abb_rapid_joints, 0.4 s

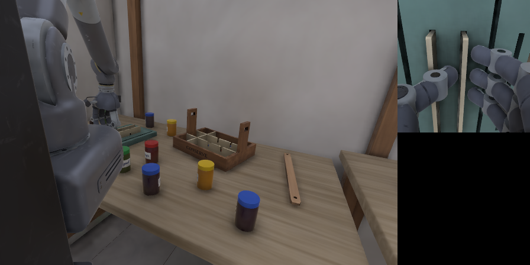R joints -17 42 -9 98 4 44 -67, 635 114 62, 5 7 -100, 59 80 8, 14, tips 0 -20 176, 30 17 179, 0 18 178, -30 17 178. Torso joints 761. Base. Camera -227 -222 364, 94 -8 -33, -7 -100 5
MoveAbsJ [-16.8,41.6,-9.3,98.3,4.0,44.2,-67.3], vmax, fine, tool0;
g_MoveTo 14.4;
Set_thumb [0.0,-19.8,176.2];
Set_index [30.3,17.3,178.6];
Set_middle [0.0,17.9,177.8];
Set_ring [-30.3,17.2,178.3];
Set_torso [761.0];
Set_base [0.0,0.0,0.0];

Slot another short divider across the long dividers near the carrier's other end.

MoveAbsJ [-16.7,41.7,-9.3,98.6,4.1,43.8,-67.3], vmax, fine, tool0;
g_MoveTo 4.1;
Set_thumb [0.0,-13.8,176.2];
Set_index [30.3,11.3,178.6];
Set_middle [0.0,13.9,178.8];
Set_ring [-30.3,11.2,178.3];
